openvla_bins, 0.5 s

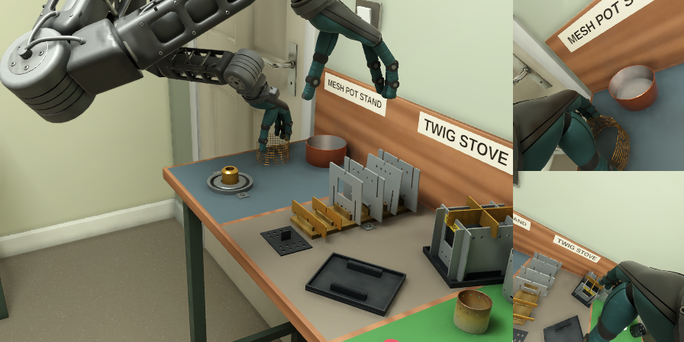R 134 -121 852, 0 91 42, 98 -9 20, 96, tips 15 -12 123, 21 106 124, 4 106 125, -13 107 122. L 44 -74 1408, -2 91 42, -60 33 -73, 84, tips 15 3 125, 21 -95 126, 4 -97 125, -13 -97 121. Base. Camera 571, 0 -91 -42

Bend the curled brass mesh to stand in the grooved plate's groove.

128 128 128 128 128 128 255 128 128 128 128 128 128 128 128 128 128 128 128 128 128 128 128 128 128 177 128 125 128 128 128 128 128 128 128 128 133 128 128 128 128
